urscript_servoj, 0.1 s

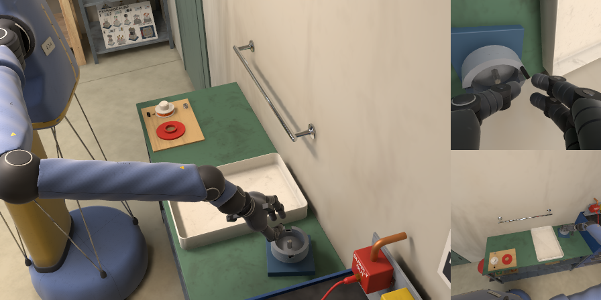R joints 85 72 -102 87 -38 14 24, 867 -572 138, 48 39 -78, -4 90 43, 13, tips 0 -18 177, 15 17 178, -15 17 178. Torso joints 728. Base. Camera 784 -1606 1281, -4 77 -64, 100 -1 -7
servoj([1.4905, 1.2498, -1.7792, 1.5137, -0.6590, 0.2409, 0.4170])
rq_move(233)
set_thumb([0.000, -0.018, 0.177])
set_index([0.015, 0.017, 0.178])
set_middle([-0.015, 0.017, 0.178])
set_torso([0.728])
set_base([0.000, 0.000, 0.0000])

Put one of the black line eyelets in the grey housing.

servoj([1.4800, 1.2442, -1.7781, 1.5127, -0.6482, 0.2319, 0.4269])
rq_move(234)
set_middle([-0.015, 0.016, 0.178])
